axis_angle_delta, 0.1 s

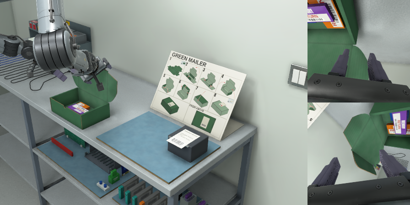R 294 -178 1112, 73 41 -55, -68 49 -54, 94. L 354 133 997, 58 -28 -76, 42 91 -1, 45. Base. Camera -709 -1158 1701, 73 51 -47, 57 -82 1

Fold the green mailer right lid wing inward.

right position: 0.6 -1.4 -1.3; rotation: 0.46 0.64 -0.61 12.2; gripper: 5.4
left position: 2.7 1.2 2.1; rotation: -0.07 0.10 -0.99 8.1
base: 0.0 0.0 0.0
